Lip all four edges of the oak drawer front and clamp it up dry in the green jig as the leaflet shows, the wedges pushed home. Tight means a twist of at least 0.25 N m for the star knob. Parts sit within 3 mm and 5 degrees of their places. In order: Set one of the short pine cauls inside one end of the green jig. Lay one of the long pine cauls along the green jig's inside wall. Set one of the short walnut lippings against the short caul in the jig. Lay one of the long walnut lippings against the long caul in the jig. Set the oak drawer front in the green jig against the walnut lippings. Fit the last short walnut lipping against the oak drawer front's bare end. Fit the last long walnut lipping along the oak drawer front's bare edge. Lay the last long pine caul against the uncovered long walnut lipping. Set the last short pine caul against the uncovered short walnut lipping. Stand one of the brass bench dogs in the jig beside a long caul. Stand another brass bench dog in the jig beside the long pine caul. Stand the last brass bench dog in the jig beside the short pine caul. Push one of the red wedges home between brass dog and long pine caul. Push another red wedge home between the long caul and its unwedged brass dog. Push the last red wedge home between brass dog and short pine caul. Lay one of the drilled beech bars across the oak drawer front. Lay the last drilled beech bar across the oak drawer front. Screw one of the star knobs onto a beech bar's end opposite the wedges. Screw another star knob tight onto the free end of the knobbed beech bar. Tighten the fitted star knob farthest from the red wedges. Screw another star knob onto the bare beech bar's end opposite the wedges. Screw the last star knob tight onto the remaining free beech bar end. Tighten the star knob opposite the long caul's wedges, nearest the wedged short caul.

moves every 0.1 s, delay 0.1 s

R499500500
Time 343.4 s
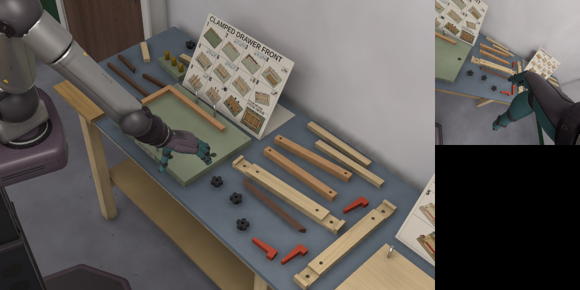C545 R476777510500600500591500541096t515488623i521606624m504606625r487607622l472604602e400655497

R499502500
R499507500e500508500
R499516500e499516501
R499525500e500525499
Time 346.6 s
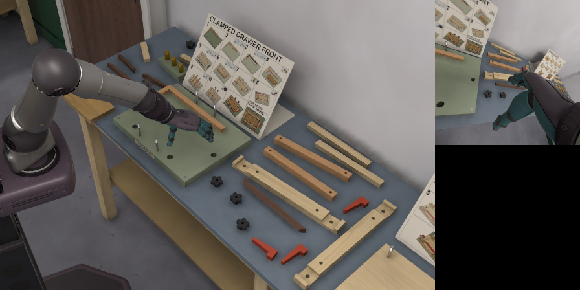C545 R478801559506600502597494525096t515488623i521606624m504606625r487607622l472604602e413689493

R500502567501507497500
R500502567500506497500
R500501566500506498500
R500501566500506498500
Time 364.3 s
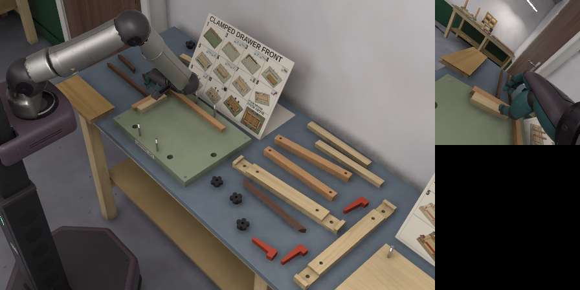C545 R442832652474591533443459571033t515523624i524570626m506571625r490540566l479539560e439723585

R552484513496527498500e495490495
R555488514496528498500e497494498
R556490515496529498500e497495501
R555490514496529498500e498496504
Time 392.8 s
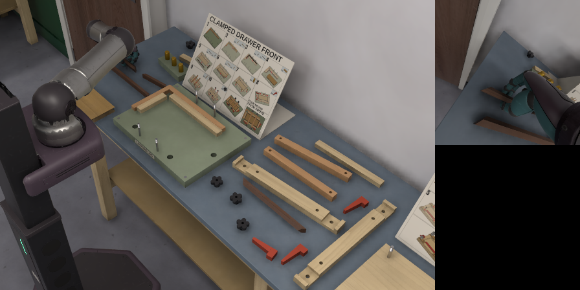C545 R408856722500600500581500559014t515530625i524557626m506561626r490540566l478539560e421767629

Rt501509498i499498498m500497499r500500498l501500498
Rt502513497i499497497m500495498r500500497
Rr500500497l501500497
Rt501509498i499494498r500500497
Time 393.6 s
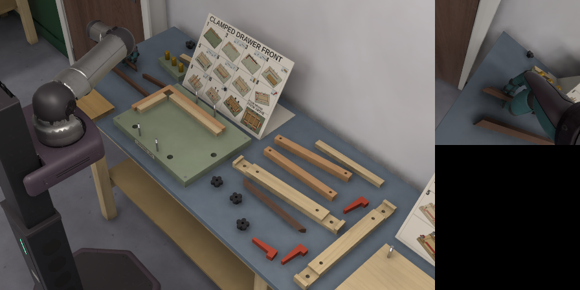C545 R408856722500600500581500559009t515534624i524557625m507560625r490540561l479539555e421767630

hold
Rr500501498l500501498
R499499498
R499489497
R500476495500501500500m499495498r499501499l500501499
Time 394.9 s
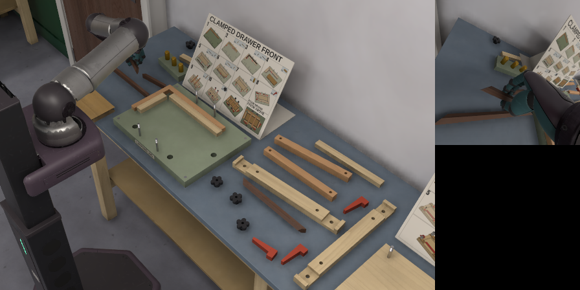C545 R418841701500600500597500523009t515534624i524556625m506559625r490542556l478542551e435754622

R528494440499532500500e527495478
R528493440499531500500e528494475
R528493440499531500500e528497474
R528494440499532500500e528496471
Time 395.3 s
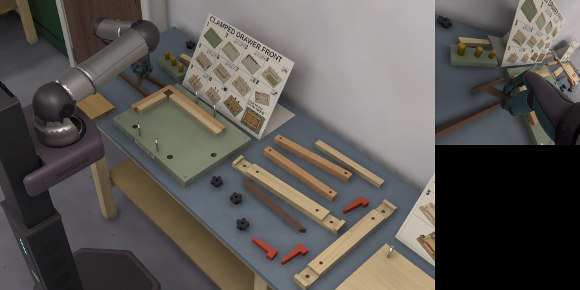C545 R427839680500600500599500486009t515534624i524556625m506559625r490542556l478542551e444751614

R528494440500532500500
R528494441500532500500e522485471
R528495441500531500500e518476471
R526498444499530500500e515475472
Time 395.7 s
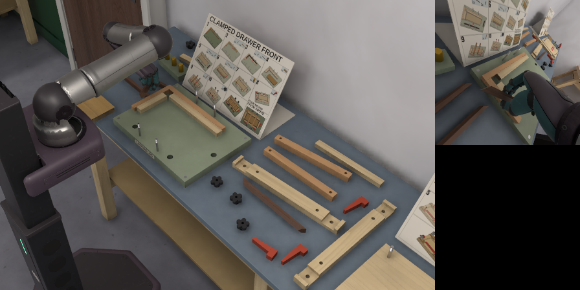C545 R437837660500600501587500451009t515534624i524556625m506559625r490542556l478542551e454749603

R521506454499524500500e512487478
R515513468499517500500
R508513482
R503507493500504500500
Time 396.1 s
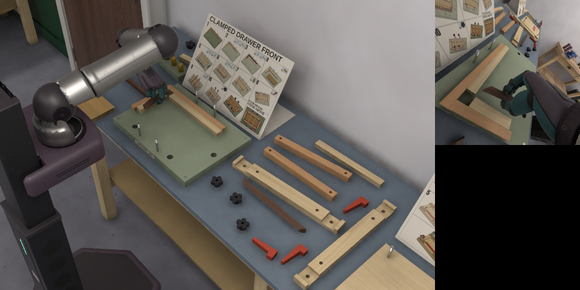C545 R445838644500600500569500427009t515534624i524556625m506559625r490542556l478542551e459743595

hold
Rt500508497m500496498r500501500
hold
R500500498500501500500
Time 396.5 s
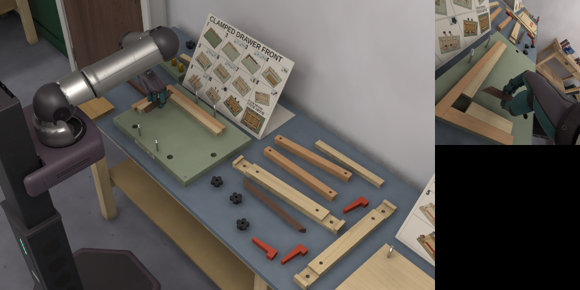C545 R446840642500600500566500425009t515534624i524556625m506559625r490543556l478542551e459744594

R500503498500504500500
R500507498500507500500
R500513499500507501500
R500517499500506501500
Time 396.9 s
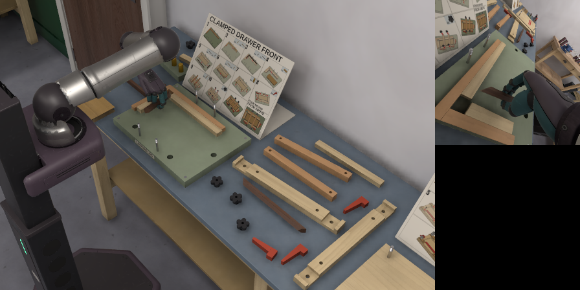C545 R446841642500600500563500422009t515534624i524555625m507559625r490543556l478542551e459745595

R501517500500504500500e501515503
R502514501
R502509501
hold
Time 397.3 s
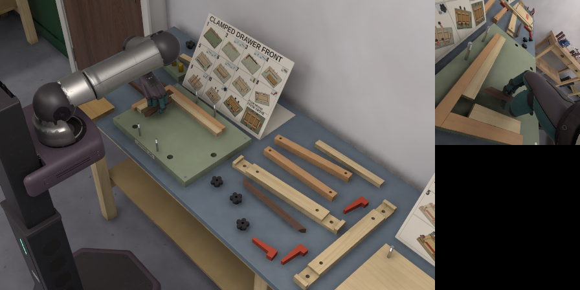C545 R446847643500600500558500419009t515534624i524555625m507559625r490543556l478542551e459749596

hold
hold
Rt501504499i499498499m500498499
Rt501500500i500500501m500499500
Rt500498500i500502500m500502500
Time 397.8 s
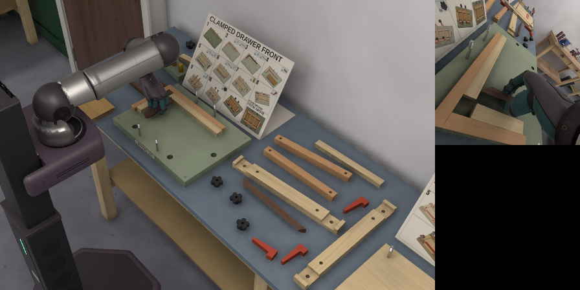C545 R446848643500600500558500419009t514534624i524556625m507559625r490543556l478542551e459750597

Rt500496500i500505500m500504500
Rt500492500i501513500m500508500r500499502l500499501
R500499499t501491500i500514499m500507500r500500504l501498505
Rt501492500i500512499r500499504l500499504
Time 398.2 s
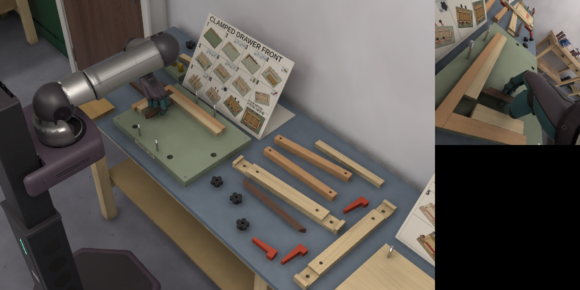C545 R446848643500600500558500419022t514528624i524564625m507565625r490543557l478541551e459750597

Ri500504500r500497504l501498504
Rt500502500i500499501r500498504l501499504
Rt500503501i500497501r500499505l501499504
Ri500497500
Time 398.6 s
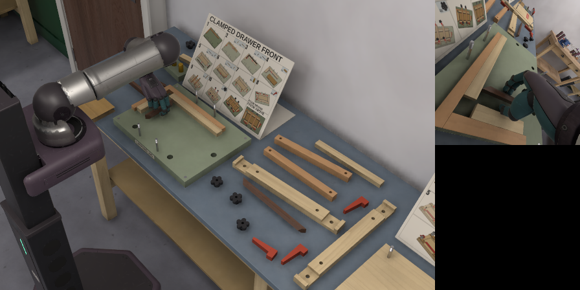C545 R446848643500600500558500419030t515524624i524570625m507568625r490540563l479539557e459750597

hold
R501498498504500503500i500499500r500500501
R502496496512500508500
R504494495518500513500e524491453
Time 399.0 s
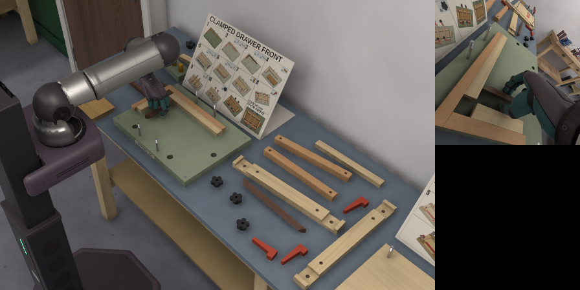C545 R446848643498600502558503419027t515526625i524568625m507568625r490540566l479539559e459750596

R504493493522500516500e527496442
R504494493523500517500
R504494494523500517500
R502495498519500513500
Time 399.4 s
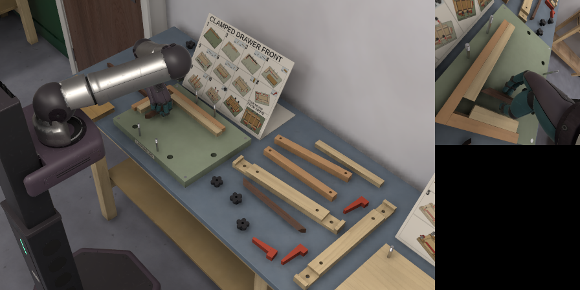C545 R447846642480594527555533423027t515526625i524568625m507568625r490540566l479539559e468748579

R497496504512500508500
R491498509e501508499
R488499513
R488500513
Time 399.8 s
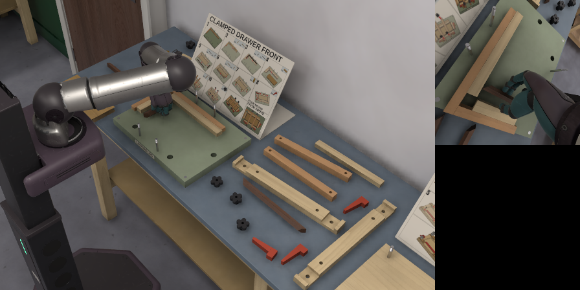C545 R446845644471587539551549429027t515526625i524568625m507568625r490540566l479539559e471749567

R489499513
R491499510
hold
R499500500
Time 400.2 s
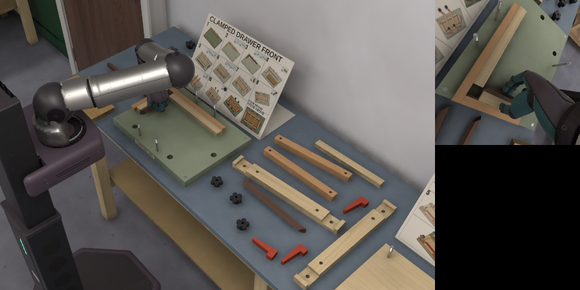C545 R442845649472587539551548429027t515526625i524568625m507569625r490540566l479539559e470750572

R501500497
R502500496m499499501
R502500496m499499501
hold
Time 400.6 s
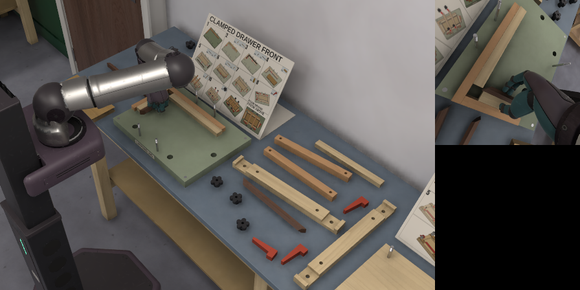C545 R443845648471587539551549429027t515526625i524568625m506568625r490540566l479539559e470750572

hold
hold
R501486498e500495496
R500473499500498500500m501501500e499488495
R495468509498490498500e495484508
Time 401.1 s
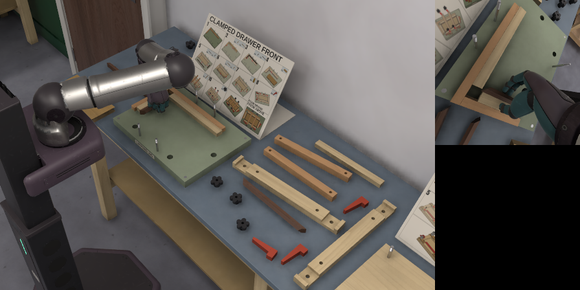C545 R443844648471587539551549429027t515526625i524568625m506567626r490540566l479539559e470749571

R487474521495479496500e489487529
R480487532493470493500e484493545
R476499537493465492500e480499552
R475507538494463490500e476502554
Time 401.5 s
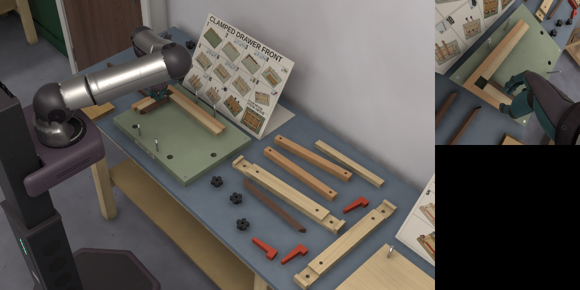C545 R440835653468590529566543439027t515526625i524568625m507568626r490540566l479539559e468744578

R474509539495463490500e473504553
R473510538496462489500e473504547
R473510538498462489500e472504543
R473510537499462488500e472504539
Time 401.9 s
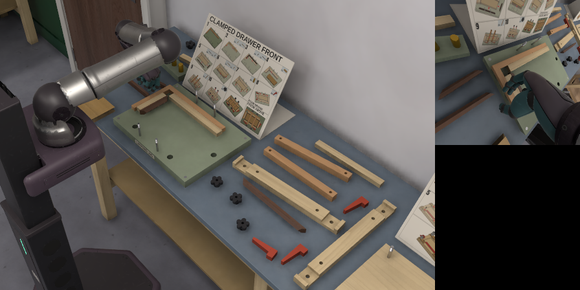C545 R431838666471595508591531472027t515526625i524568625m507568626r490540566l479539559e459745596

R473510537500463488500e472504535
R473510537502463489500e473503531
R473510537503462489500e476505526
R474509536505462489500e479503521
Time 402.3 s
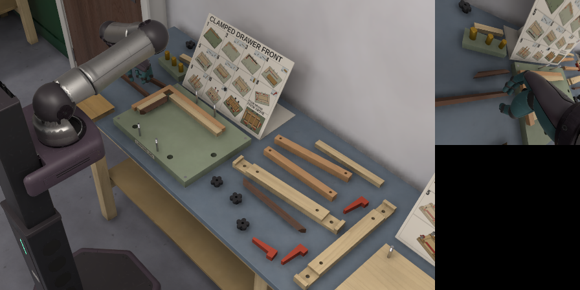C545 R422842679483598496597517515027t515526625i524568625m507568626r490540566l479539559e449747609

R474509534505463490500e481504518
R478508528506469492500e485504514
R482506522505476494500e490504509
R489503512504485496500
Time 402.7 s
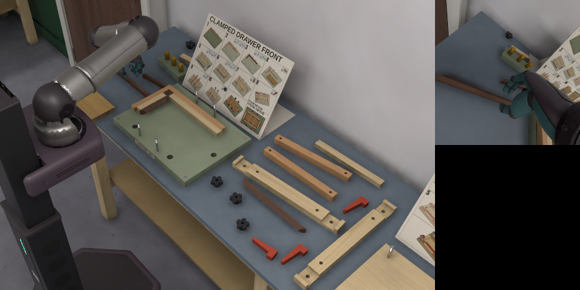C545 R414846692497600497583505556027t515526625i524568625m507568626r490540566l479539559e442748615

R495501505
R499500500501498500500
R500499499
hold
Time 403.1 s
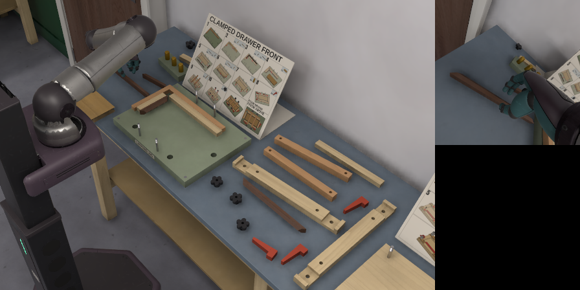C545 R411847695501600499574500567027t515526625i524568625m507568626r490540566l479539559e441748617

R500500499
R500508499
R500516499
R500522499
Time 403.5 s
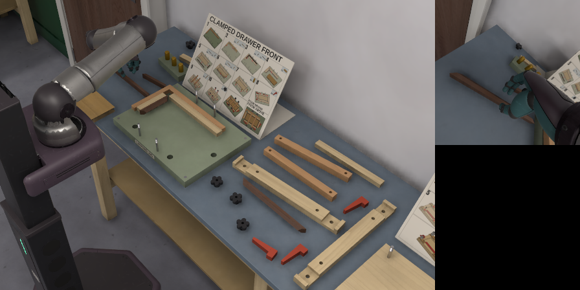C545 R412848695500600500575500567027t515526625i524568625m507568626r490540566l479539559e441749617

R500521499501501500500
R500515498
hold
hold
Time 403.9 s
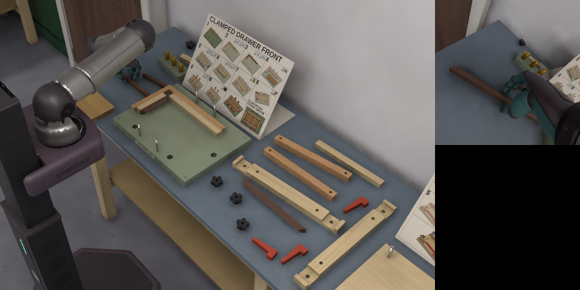C545 R411855695500600500575500566027t515526625i524568625m507568626r490540566l479539559e439753618

hold
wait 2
R500500499t500506500i500495500m500494500
R500501499
Rt500506500i500495500m500494500
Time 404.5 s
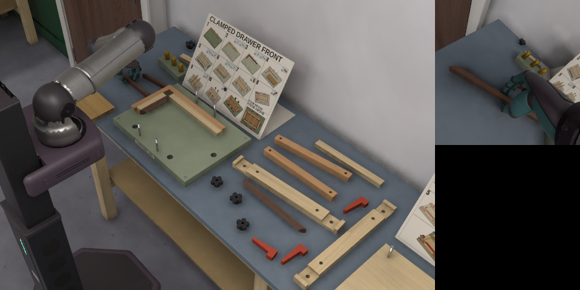C545 R412856695500600500575500566022t515529625i524565625m507565626r490540566l479539559e439754619

R500501499t500506500i500495500m500494500
Rt500506499i500495500m500494499
Rt500502499i500494500m500499499
R500502498t501507498i499499499m499497498
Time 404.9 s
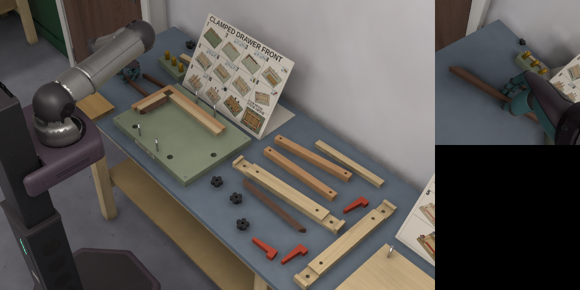C545 R411856695500600500575500566015t515531625i524560626m507560626r490540566l479539559e439754619

Rt501511497i499498498m499496498r500500498l500501499
Rt502514496i499498498m499495498r500500497l501500497
Rr500500497l501500497
Rt501511497i499496499r500500497l501500497
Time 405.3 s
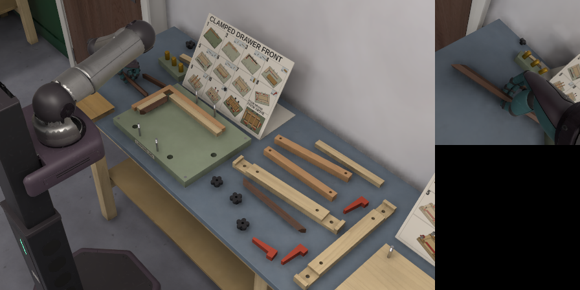C545 R411856695500600500575500566010t515534624i523559625m506559625r490540564l479539557e439754619

Rt501510497m500495498r500500497
Rr500500497l500500498
R501499499r500500497l500500498
R501487499e503494497
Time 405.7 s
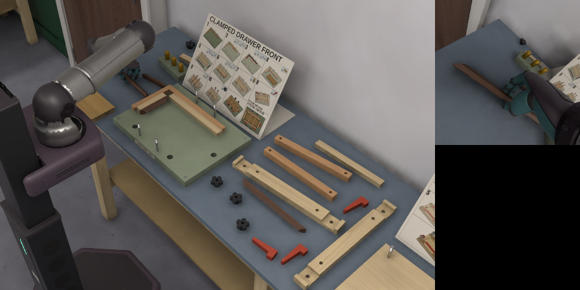C545 R411856695500600500575500566010t515534624i523559625m506559625r490540560l479539554e439754619

R501473498t500509498r500501497l500501498e505485494
R502456496500503500500e507476491
R505448492500508500500
R512449485500518500500i500496499r499501499l500501499
